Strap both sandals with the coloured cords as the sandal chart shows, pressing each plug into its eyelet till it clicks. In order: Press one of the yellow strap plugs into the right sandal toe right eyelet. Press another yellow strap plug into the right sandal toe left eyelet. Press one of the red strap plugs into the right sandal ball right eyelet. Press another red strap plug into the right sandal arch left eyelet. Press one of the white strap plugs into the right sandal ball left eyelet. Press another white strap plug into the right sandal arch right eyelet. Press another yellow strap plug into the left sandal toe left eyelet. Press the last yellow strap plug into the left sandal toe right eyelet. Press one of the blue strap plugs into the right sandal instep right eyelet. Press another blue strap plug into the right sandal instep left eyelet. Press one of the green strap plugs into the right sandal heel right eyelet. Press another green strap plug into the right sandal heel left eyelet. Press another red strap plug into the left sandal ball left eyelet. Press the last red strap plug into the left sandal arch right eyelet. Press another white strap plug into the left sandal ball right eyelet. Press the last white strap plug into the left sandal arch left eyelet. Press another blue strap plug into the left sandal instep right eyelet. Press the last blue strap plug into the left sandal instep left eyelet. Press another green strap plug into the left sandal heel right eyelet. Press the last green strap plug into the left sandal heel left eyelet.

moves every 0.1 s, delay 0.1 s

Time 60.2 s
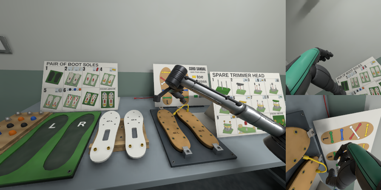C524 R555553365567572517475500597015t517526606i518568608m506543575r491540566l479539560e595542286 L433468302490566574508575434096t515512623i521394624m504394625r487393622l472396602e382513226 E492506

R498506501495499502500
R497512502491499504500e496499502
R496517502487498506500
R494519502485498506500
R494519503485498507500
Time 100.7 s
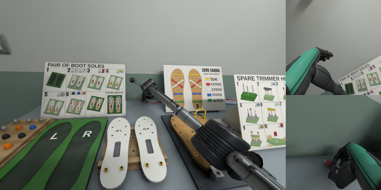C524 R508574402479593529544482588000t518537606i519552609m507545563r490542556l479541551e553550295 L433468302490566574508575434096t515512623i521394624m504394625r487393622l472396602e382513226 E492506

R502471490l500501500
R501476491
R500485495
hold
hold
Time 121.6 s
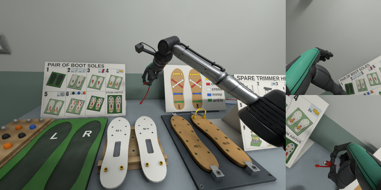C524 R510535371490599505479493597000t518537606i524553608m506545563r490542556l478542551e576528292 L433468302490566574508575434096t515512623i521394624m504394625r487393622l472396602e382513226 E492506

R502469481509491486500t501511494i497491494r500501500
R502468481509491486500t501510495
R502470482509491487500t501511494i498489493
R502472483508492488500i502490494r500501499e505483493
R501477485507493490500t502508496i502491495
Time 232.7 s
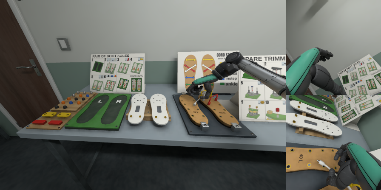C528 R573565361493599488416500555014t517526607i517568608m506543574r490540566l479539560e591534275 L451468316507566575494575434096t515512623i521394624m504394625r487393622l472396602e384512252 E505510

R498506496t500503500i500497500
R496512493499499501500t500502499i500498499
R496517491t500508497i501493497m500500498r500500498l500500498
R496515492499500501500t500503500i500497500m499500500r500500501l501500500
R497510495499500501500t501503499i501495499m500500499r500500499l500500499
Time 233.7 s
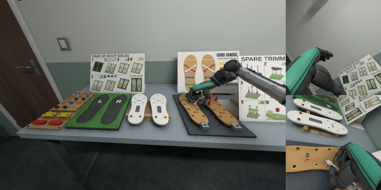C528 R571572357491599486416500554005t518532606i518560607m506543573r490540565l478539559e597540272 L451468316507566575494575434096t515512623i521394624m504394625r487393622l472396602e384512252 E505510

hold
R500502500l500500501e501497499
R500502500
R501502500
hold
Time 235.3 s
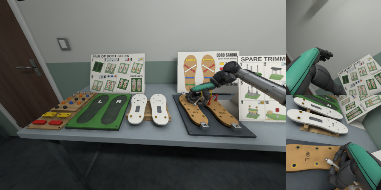C528 R571573357491599487416500554007t518531606i518563607m506543574r490540566l479539560e597539271 L451468316507566575494575434096t515512623i521394624m504394625r487393622l472396602e384512252 E505510

Ri500495500
Ri501495500
Ri501495500
Rt500501500i501495500
Rt500502500i500495500
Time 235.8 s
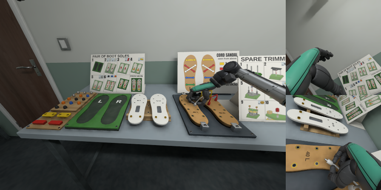C528 R571573357491599486416500554000t518536606i519556608m506543574r490540566l479539560e597539271 L451468316507566575494575434096t515512623i521394624m504394625r487393622l472396602e384512252 E505510

Rt500503500i500495500
Ri499500500
Rt500503498i501496498r500500499
Rt501511494i502489493m500500497r500500497l500500498
Rt502517489i504483488
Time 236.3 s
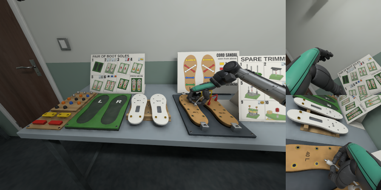C528 R571573357491599486416500554000t518536607i519554608m506543574r490540566l479539560e597539272 L451468316507566575494575434096t515512623i521394624m504394625r487393622l472396602e384512252 E505510

Ri503484489m500500497r500500497l501500497
R500497499t501512493i501489493m500500497r500500497l501501497
R500494499t500508496i501492496m500500497r500500497
R502491498m500500497r500500497l500500498
R504490497m500500497r500500497l500500498
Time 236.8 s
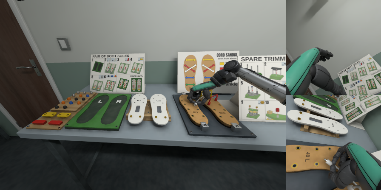C528 R571572357491599486416500554000t518537606i520552608m506543569r490540561l479540555e597539271 L451468316507566575494575434096t515512623i521394624m504394625r487393622l472396602e384512252 E505510

R504493498t500509495m500500497l500500498
Rm500500497r500501497l500501498
Rm500500497l500501498
Rm500501498l500501498
R500497499m500501498r499501499
R500486499l500501499
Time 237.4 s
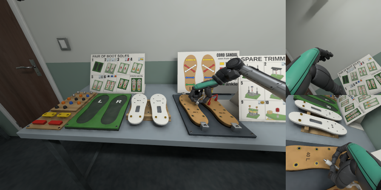C528 R572570356491599486416500554000t519537607i521552608m506544564r490541557l478541552e598538271 L451468316507566575494575434096t515512623i521394624m504394625r487393622l472396602e384512252 E505510

R501474500501500499500m500501499r499501499
R504468499504502495500r500502499
R509471498508504491500
R513481498511504488500
R514491498512505487500
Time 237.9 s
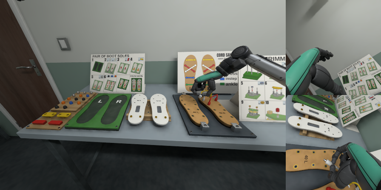C528 R574558356497600492417502556000t519537607i521552608m506545563r490543556l478542551e600533269 L451468316507566575494575434096t515512623i521394624m504394625r487393622l472396602e385512252 E505510

R514498498512505487500
R513499498513505487500e521499481
R513499498513505487500e519498481
R513498498512505487500e516498482
R514498498512505487500
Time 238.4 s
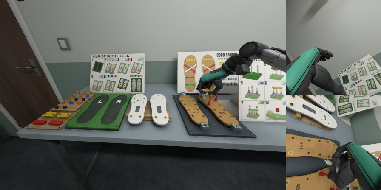C528 R582556356521597513424508565000t519537607i521552608m506545563r490543556l478542551e611533259 L451468316507566575494575434096t515512623i521394624m504394625r487393622l472396602e384512252 E505510

R514499498513505487500
R514499498513505487500
R513500499512505487500
R513500499512505487500t500510494i500490494
R514500499512505487500t500509495i500491495
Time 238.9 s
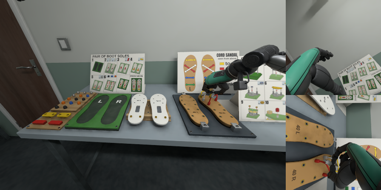C528 R590555356545584531433509573000t519537607i521552608m506545563r490543556l478542551e617533251 L451468316507566575494575434096t515512623i521394624m504394625r487393622l472396602e384512252 E505510

R514500499512505487500
R514499499512505487500
R514499499513505486500
R514500499513505487500
R513501499512504488500t501511494i502490494
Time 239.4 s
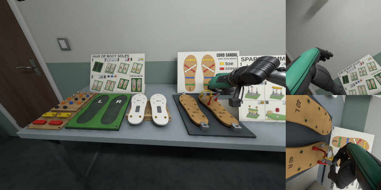C528 R598554356566563542442507581000t518537607i519552608m506545563r490543556l478542551e621535245 L451468316507566575494575434096t515512623i521394624m504394625r487393622l472396602e384512252 E505510

R512500500510504489500t501510495i502491495
R510500500508504490500
R507500500506503493500
R504500499504501496500
hold
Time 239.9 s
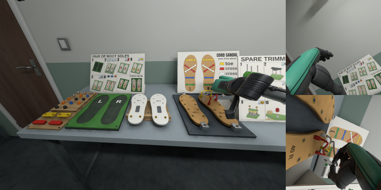C528 R604553357578542546448503586000t518537607i519552608m506545563r490543556l478542551e622538242 L451468316507566575494575434096t515512623i521394624m504394625r487393622l472396602e384512252 E505510

hold
hold
R499505501498500498500
R499511501497499495500
R500518501496497493500e499500502
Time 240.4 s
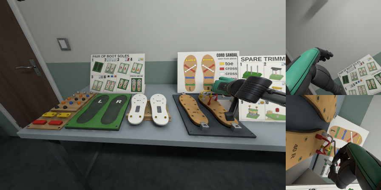C528 R605556357580539546448506585000t518537607i519552608m506545563r490543556l478542551e622539242 L451468316507566575494575434096t515512623i521394624m504394625r487393622l472396602e384512252 E505510

R500521501495496492500
R500518501496497493500
R499514500497498495500
R499509500498499497500t501511494i502490494
R499507499t501513493i502489493
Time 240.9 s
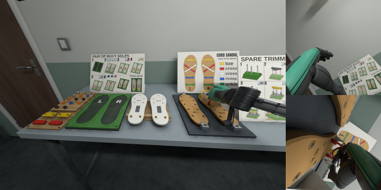C528 R605563357581534547446516582000t518537607i519552608m506545563r490543556l478542551e622539243 L451468316507566575494575434096t515512623i521394624m504394625r487393622l472396602e384512252 E505510

R499505498t501514491i503487491
R498504497t502516490i503485490
R497503497t502518489i503484488
R497503497t502519487i504483487
R496504497
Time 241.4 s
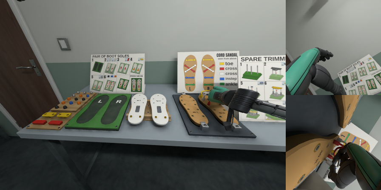C528 R604564357582534547446517582000t518537607i519552608m506545563r490543556l478542551e622540243 L451468316507566575494575434096t515512623i521394624m504394625r487393622l472396602e384512252 E505510

R495505497
R495505498
R495505498
hold
hold
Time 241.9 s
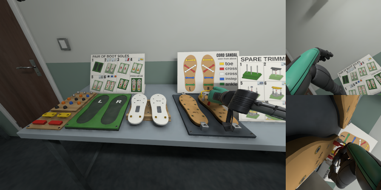C528 R604564356582534547446516583000t518537607i519552608m506545563r490543556l478542551e622540243 L451468316507566575494575434096t515512623i521394624m504394625r487393622l472396602e384512252 E505510

R496507498
R496509498
R496511498
R496512498
R496514498
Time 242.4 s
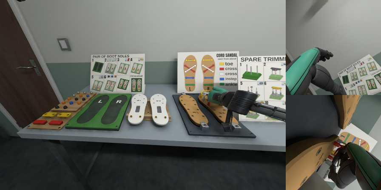C528 R604565356582533547446516583000t518537607i519552608m506545563r490543556l478542551e622540243 L451468316507566575494575434096t515512623i521394624m504394625r487393622l472396602e385512252 E505510

R496514498
R497514498
hold
hold
R498511500
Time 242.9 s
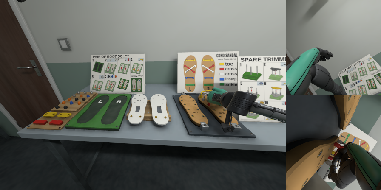C528 R603566356582534547446515583000t518537607i519552608m506545563r490543556l478542551e622541243 L451468316507566575494575434096t515512623i521394624m504394625r487393622l472396602e385512252 E505510

R499508501
R500509501
R500510501
R499512500
R499513499t503519487
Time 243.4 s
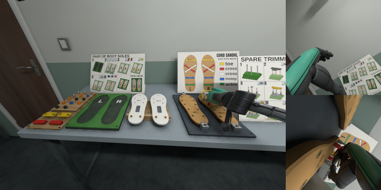C528 R603566357582534547446516583000t518537607i519552608m506545563r490543556l478542551e622541244 L451468316507566575494575434096t515512623i521394624m504394625r487393622l472396602e385512252 E505510

R499514498
R499515498
hold
hold
hold
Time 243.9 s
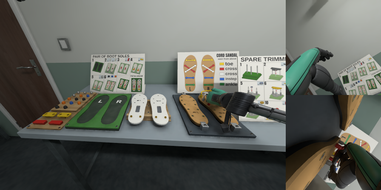C528 R603567357582534547446516583000t518537607i519552608m506545563r490543556l478542551e622541243 L451468316507566575494575434096t515512623i521394624m504394625r487393622l472396602e385512252 E505510

R500505499
R500500499
R500499500t502514491i503489491m500500502r500499502l500499501
Rt500503497i500501497m500499505r500499504l501499502
Rt500495501i499509500m500497508r500496507l501498507
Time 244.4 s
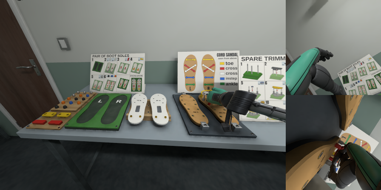C528 R603566356582534546446517582000t518537607i519553608m506545565r490542558l478541552e622541243 L451468316507566575494575434096t515512623i521394624m504394625r487393622l472396602e384512252 E505510

Rt500494501i499510500m500499509r500498508l500498505
Rt500493502i499509501l500499503
Rt499497499i499506500l500500502
Ri499504500m500500502
R499501499t499498499i499505500r500500501
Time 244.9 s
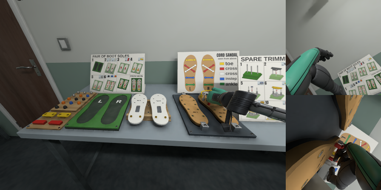C528 R603566357582534547446517582008t518531607i518564608m506544573r490540565l478539558e622541243 L451468316507566575494575434096t515512623i521394624m504394625r487393622l472396602e384512252 E505510

R497499498t500494501i499508500l500500501
R495497497t500495501i499508500
R492491496t500497500
R491485495l501500501
R494476496500500501500i500498500
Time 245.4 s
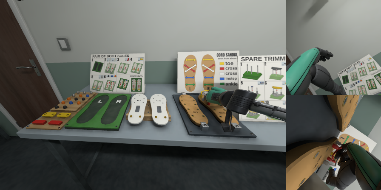C528 R601564355582534547445517582017t517526607i516573608m506543575r490540566l478539559e622540243 L451468316506566575494575434096t515512623i521394624m504394625r487393622l472396602e384512252 E505510

R499470497500501503500i501495500e500488500
R504460498499503506500
R508453497497504510500
R509450495496505514500i500499500
R511450494496506516500
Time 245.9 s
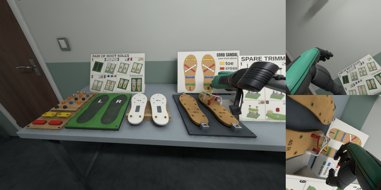C528 R602542353578546542448513584015t517526607i517568608m506543575r490540566l479539560e621533243 L451468316507566575494575434096t515512623i521394624m504394625r487393622l472396602e384512252 E505510

R511451494496507516500
R511452495496507516500e493481508
R511453495497506516500e492479508
R511452495497506517500
R512452494496507517500
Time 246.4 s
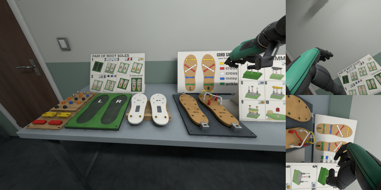C528 R607521350567567531454504589015t517526607i517568608m506543575r490540566l479539560e619525246 L451468316507566575494575434096t515512623i521394624m504394625r487393622l472396602e385512252 E505510

R512453494496507516500
R511455495497506514500
R510460495497505513500
R508468496498505511500
R506476497498504508500
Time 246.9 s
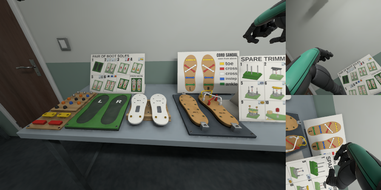C528 R612499347548585520463499593015t517526607i517568608m506543575r490540566l479539560e610514254 L451468316506566575494575434096t515512623i521394624m504394625r487393622l472396602e384512252 E505510

R504487498
R501495499
R501500500
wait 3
B500499500
B502495500
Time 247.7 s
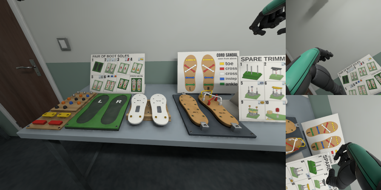C528 R613495346545588518466498594015t517526607i517568608m506543575r490540566l479539560e606509256 L451468316507566575494575434096t515512623i521394624m504394625r487393622l472396602e384512252 E505510

B504488500
B506481500
R504502501500500501500 B507475500
B509470500
B511464500
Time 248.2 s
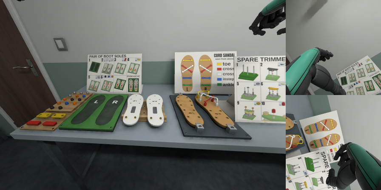C528 R613494346545588518466498594015t517526607i517568608m506543575r490540566l479539560e606509256 L451468316507566575494575434096t515512623i521394624m504394625r487393622l472396602e385512252 E505510

B513458500
B514453500
B516448500
B517444500
B518440500
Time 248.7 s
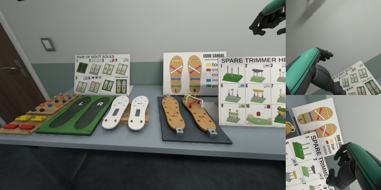C528 R613494346545588518466498594015t517526607i517568608m506543575r490540566l479539560e606509256 L451468316507566575494575434096t515512623i521394624m504394625r487393622l472396602e385512252 E505510

B519436500
B521433501
B521431501
B522429500
B522427500
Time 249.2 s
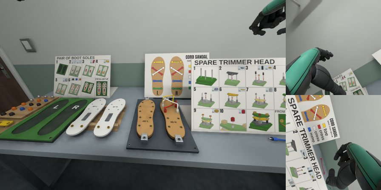C528 R613495346544588518466498594015t517526607i517568608m506543575r490540566l479539560e606509256 L451468316507566575494575434096t515512623i521394624m504394625r487393622l472396602e384512252 E505510

B522426500
B522426500
B523426500
B522427500
B521429500
